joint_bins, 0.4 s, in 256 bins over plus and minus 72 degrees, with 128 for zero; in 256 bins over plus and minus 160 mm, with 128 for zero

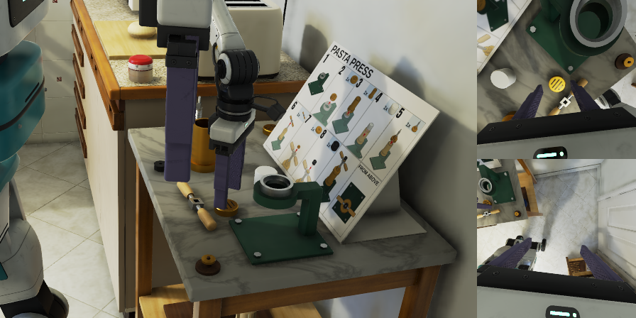R joints -15 130 25 105 -51 85 -152, 393 -344 372, 0 0 -100, 0 -100 0, 128. L joints 92 22 -121 88 -87 60 -135, 472 112 42, 0 0 -100, -35 -94 0, 72. Torso joints 386. Base. Camera 416 -943 658, 6 89 -45, 100 -3 8

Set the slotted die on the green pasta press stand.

128 128 128 128 128 128 128 255 127 127 128 127 127 127 128 144 128 128 128 128
